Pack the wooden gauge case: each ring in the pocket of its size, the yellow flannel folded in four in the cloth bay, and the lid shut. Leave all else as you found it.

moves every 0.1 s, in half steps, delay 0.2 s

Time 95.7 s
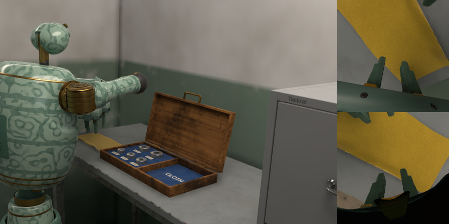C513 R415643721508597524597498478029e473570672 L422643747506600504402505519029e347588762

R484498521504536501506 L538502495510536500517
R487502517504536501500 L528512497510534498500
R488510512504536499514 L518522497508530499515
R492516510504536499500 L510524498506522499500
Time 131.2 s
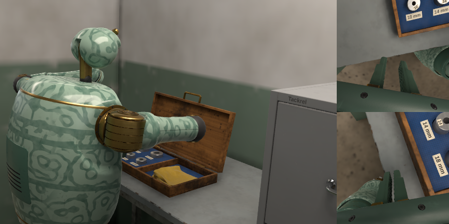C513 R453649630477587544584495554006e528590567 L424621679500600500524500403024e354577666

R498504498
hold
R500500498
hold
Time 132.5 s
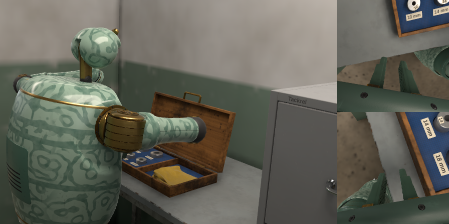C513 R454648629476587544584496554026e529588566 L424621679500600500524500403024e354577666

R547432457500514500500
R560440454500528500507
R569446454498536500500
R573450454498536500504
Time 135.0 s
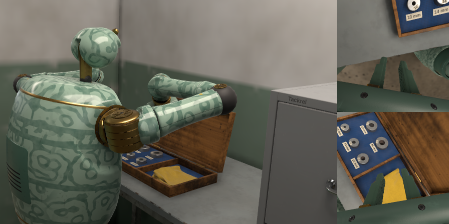C513 R506602632511578562587463531033e546558541 L424621679500600500524500403024e354577666

R562444572513482471497
R562444570513482471500
R562444570515482473500
R560446568513484473500
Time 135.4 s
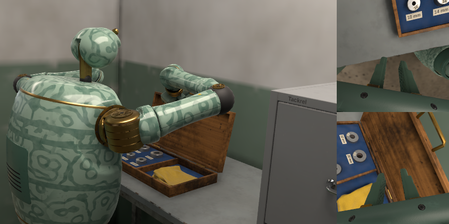C513 R521589649518569571571442539030e544559546 L424621679500600500524500403024e354577666

R555450563512486475500
R540460549510488480500
R526472532508492486500
R513484516505496493500
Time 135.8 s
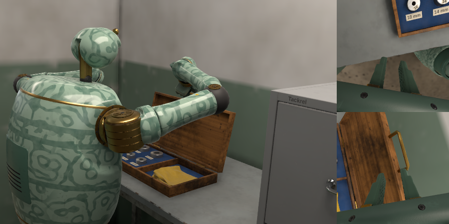C513 R534578664520559578555427541030e540561552 L424621679500600500524500403024e354577666

hold
hold
hold
hold
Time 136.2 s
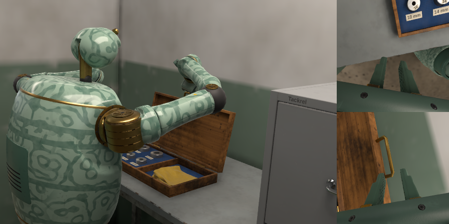C513 R536576667520556580550424541030e540561553 L424621679500600500524500403024e354577666

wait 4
R502508510
R504516524
R508522533502500500500
R509522535
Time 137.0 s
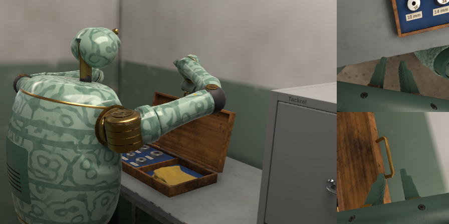C513 R536576668520556580550424541030e539561554 L424621679500600500524500403024e354577666

R510520531
R507516525
R504514522
R504512520
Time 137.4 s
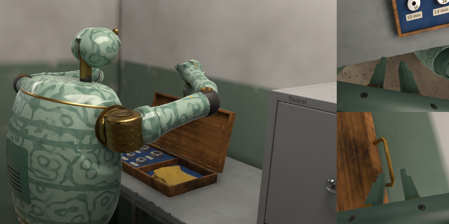C513 R538581675520556581550423540030e536565559 L424621679500600500524500403024e354577666

R502508512
hold
R500498498
R500498498500500500478
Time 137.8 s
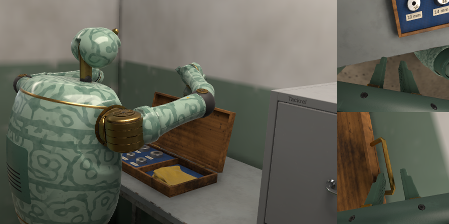C513 R539584679520556581550423540030e533567563 L424621679500600500524500403024e354577666

hold
hold
hold
hold
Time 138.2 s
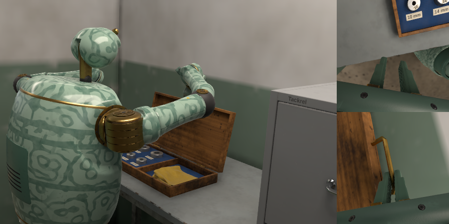C513 R539585679520556580550424541009e533567563 L424621679500600500524500403024e354577666

hold
R488488490500500502500
R474482479499500504500
R454478462496500509500
R435480449492500512500
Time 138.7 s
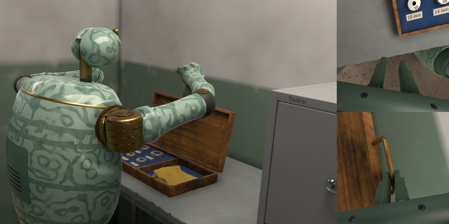C513 R537584678520557580551424541009e533567563 L424621679500600500524500403024e354577665

R423486439490500514500e517470472
R418488434491500516500e517470470
R416498432491500516500e514474475
R416508432491500516500e514482475
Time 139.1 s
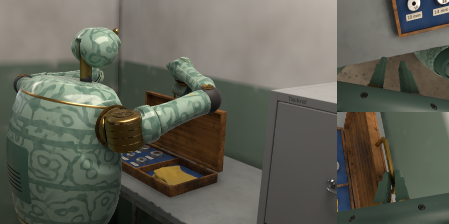C513 R524582667515564575557432546009e537562558 L424621679500600500524500403024e354577666

R416518434489498516500e510486480
R419528436489498518500e507488484
R421538440489500518500e506494489
R424548441487500517500e503500495
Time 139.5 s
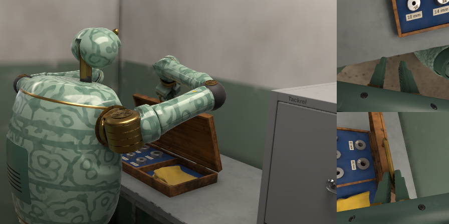C513 R505586651506572569564444552009e540557551 L424621679500600500524500403024e354577665

R426556445487500517500e504510499
R431562450489500518500e503518504
R436570453487500519500e503524506
R439582459487500517500e502530510
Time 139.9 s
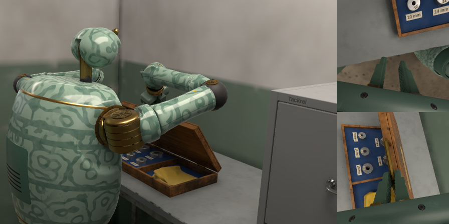C513 R490597639498578563570456557009e540558551 L424621679500600500524500403024e354577666

R445582459487500517500
R453586464487502517500
R458590469487502517500
R462592473488500514500
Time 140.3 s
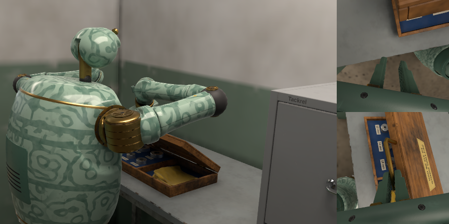C513 R479612630490582556573468560009e541563552 L424621679500600500524500403024e354577665

R472590479488500514500
R479584486490502514500
R486572490492502512500
R493560495493500507500
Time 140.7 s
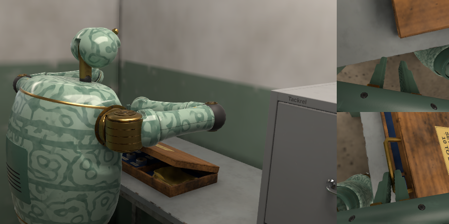C513 R471633624479585548576483562009e541579554 L424621679500600500524500403024e354577666

R498548498495502507500
R500538500495502505500
R503526504
R505518503498502502500
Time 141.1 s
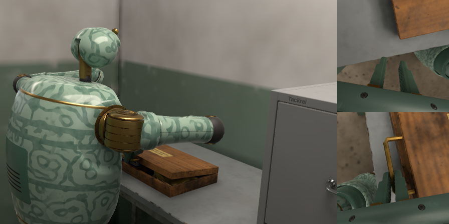C513 R469643622475586545577490563009e541586554 L424621679500600500524500403024e354577666

R505514505
R507510505
R507506505500502500500
R507508505
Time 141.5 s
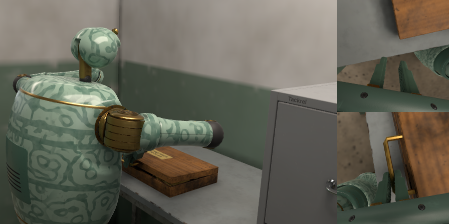C513 R468647622473586543577493563009e540590553 L424621679500600500524500403024e354577665

R507508507500502500500
R507508507
R507506507500502500500
R507506507
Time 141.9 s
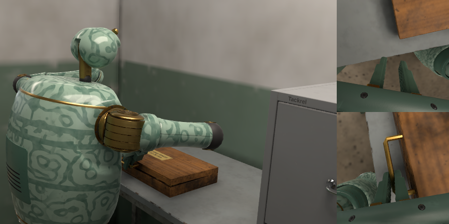C513 R468649621472586542577494563009e540591553 L424621679500600500524500403024e354577665

hold
hold
hold
R502494500500500500500
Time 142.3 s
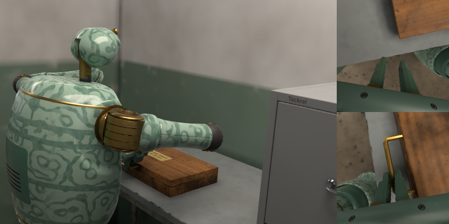C513 R468650621472586541577495563009e540592553 L424621679500600500524500403024e354577665

hold
hold
R502496500
R502492498500500500500
hold
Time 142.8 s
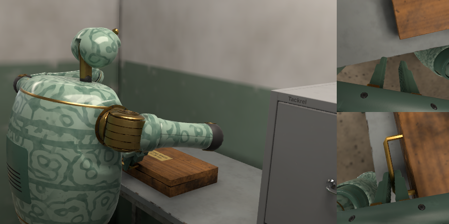C513 R468650621471587541577495563009e540592553 L424621679500600500524500403024e354577666

hold
hold
R500504498500500500517
hold
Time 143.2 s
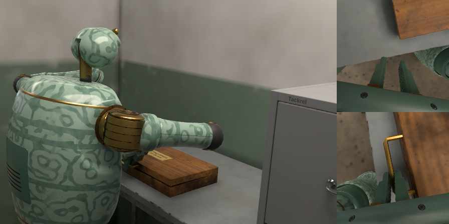C513 R468649621471587541577495563009e540591553 L424621679500600500524500403024e354577666

hold
hold
R502496498
R509486496502502498500
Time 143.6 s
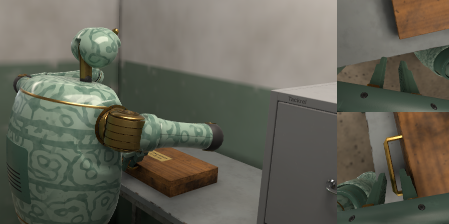C513 R468650621471587541577496563026e540592553 L424621679500600500524500403024e354577666

R519472490
R526450477502500500500
R536434465500502500504
R552434462500516500500
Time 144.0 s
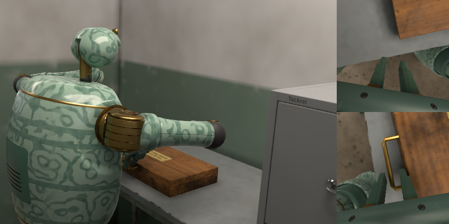C513 R471645620473586542578494563026e542589552 L424621679500600500524500403024e354577666

R564440461500530500505
R572446462500534500500
R576450463500534500503
R576454463498534502500
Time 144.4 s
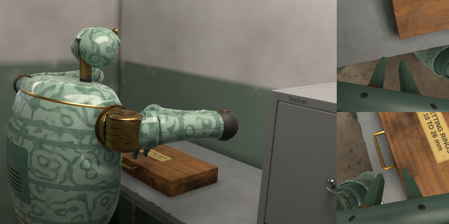C513 R485630611480586547588494548035e550576537 L424621679500600500524500403024e354577665

R569458467498532502500
R552466476500524500500
R535478483500516498500
R517490491
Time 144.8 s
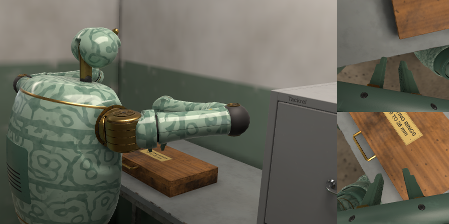C513 R499621604491586550596494528038e554568523 L424621679500600500524500403024e354577665

R506496497500502500503
hold
hold
hold
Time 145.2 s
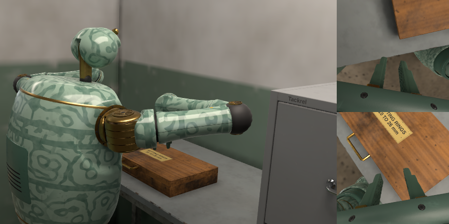C513 R502620603492586550597494524041e554567521 L424621679500600500524500403024e354577666

hold
hold
hold
hold
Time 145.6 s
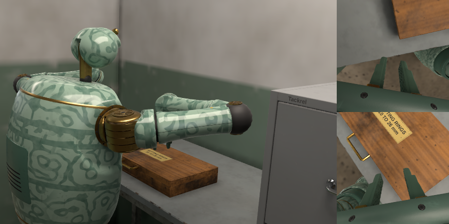C513 R502620603492586550597494524041e554567521 L424621679500600500524500403024e354577666

hold
hold
hold
hold
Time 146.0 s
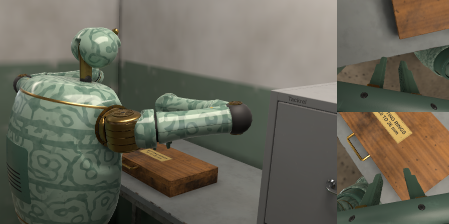C513 R502620603492586550597494524041e554567521 L424621679500600500524500403024e354577666

done
